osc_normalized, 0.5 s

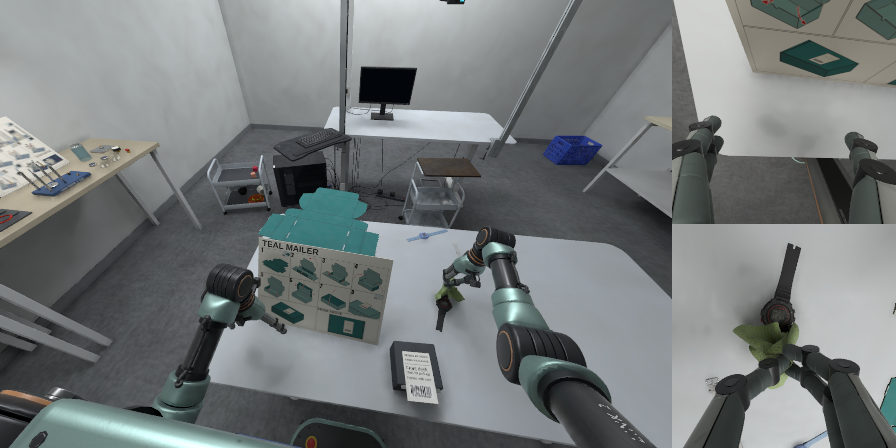R 613 -322 90, 0 15 -99, 0 99 15, 0, tips 0 -2 145, 12 7 145, -12 7 148. L 353 275 134, 0 0 -100, 0 -100 0, 126, tips 0 75 145, 12 -74 147, -12 -74 147. Base. Head 9 44. Camera 135 13 792, 71 11 -70, 16 -99 0

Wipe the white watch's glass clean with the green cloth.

[-0.198, 0.028, -0.265, 0.257, 0.004, 0.001, 1.00, 0.000, 0.000, 0.000, 0.000, 0.000, 0.000, 0.000, 0.000, 0.000, -0.002, -0.004, 0.002, 0.000, 0.000, 0.000, -1.00, 0.000, 0.000, 0.000, 0.000, 0.000, 0.000, 0.000, 0.000, 0.000, 0.000, 0.000, 0.000, 0.000, 0.000]
